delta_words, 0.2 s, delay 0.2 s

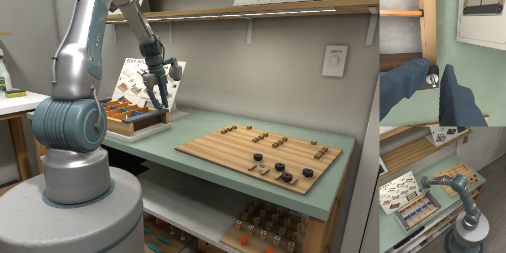R -107 263 1130, 18 97 14, 77 -23 60, 21. Base. Camera 359, 0 30 95, 100 -1 0

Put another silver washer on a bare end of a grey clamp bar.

R right 27 up 33 near 29 tipnear 1 ccw 8 tipleft 1 open 3 B500500500
